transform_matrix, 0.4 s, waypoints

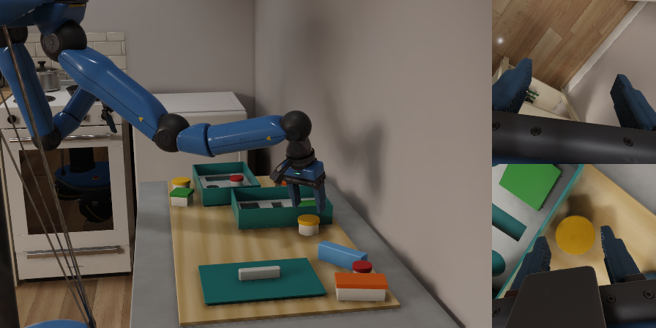R 488 -699 88, 29 7 -95, 26 -97 0, 62. L 496 299 126, 35 7 -93, 93 4 36, 94. Base. Camera -540 -1752 627, 59 75 -28, 79 -62 -1
right matrix: 0.921 0.261 0.289 0.488 0.251 -0.965 0.074 -0.699 0.299 0.004 -0.954 0.088; gripper: 0.062
left matrix: -0.060 0.934 0.352 0.496 0.997 0.037 0.072 0.299 0.055 0.355 -0.933 0.126; gripper: 0.094
base: 0.000 0.000 0.000

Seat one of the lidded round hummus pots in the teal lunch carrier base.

right matrix: 0.925 0.261 0.277 0.487 0.249 -0.965 0.078 -0.699 0.288 -0.003 -0.958 0.058
